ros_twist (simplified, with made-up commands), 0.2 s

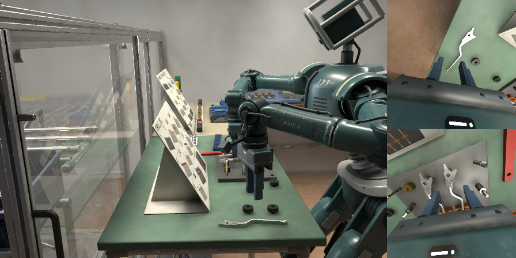R 386 -145 60, 1 0 -100, -10 -99 0, 56. L 381 357 111, -1 0 -100, 26 -97 -1, 38. Base. Camera 505 1224 493, 3 -97 -24, -100 -2 -4

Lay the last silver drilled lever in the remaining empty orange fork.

right_twist: {linear: {x: -0.018, y: -0.037, z: 0.109}, angular: {x: 0.00, y: 0.00, z: -0.28}}
right_gripper: {position: 0.056}
left_twist: {linear: {x: 0.082, y: -0.044, z: -0.103}, angular: {x: 0.00, y: -0.04, z: -0.56}}
left_gripper: {position: 0.038}
cmd_vel: {linear: {x: 0.000, y: 0.000}, angular: {z: 0.00}}
